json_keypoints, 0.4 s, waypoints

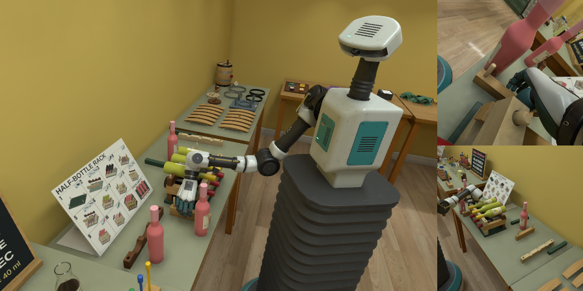R 495 -164 47, 0 0 -100, 31 95 0, 33, tips 15 23 124, 21 71 125, 4 71 125, -13 72 122, -28 74 109. Base. Camera 570 783 902, -16 -86 -48, -99 14 7
{"arm": {"points": [495.2, -164.6, 166.5, 486.9, -189.7, 46.5, 503.2, -138.8, 46.6], "thumb": [15.2, 22.6, 124.2], "index": [21.2, 70.6, 125.1], "middle": [4.1, 71.5, 125.2], "ring": [-12.5, 71.6, 121.9], "little": [-27.6, 74.0, 109.4]}, "base": [0.0, 0.0, 0.000]}

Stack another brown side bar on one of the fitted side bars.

{"arm": {"points": [495.2, -164.3, 166.3, 488.3, -185.5, 46.2, 502.1, -142.5, 46.3], "thumb": [15.2, 26.6, 124.2], "index": [21.3, 66.6, 125.1], "middle": [4.1, 66.5, 125.1], "ring": [-12.5, 65.6, 121.9], "little": [-27.7, 69.0, 109.4]}, "base": [0.0, -0.2, 0.000]}
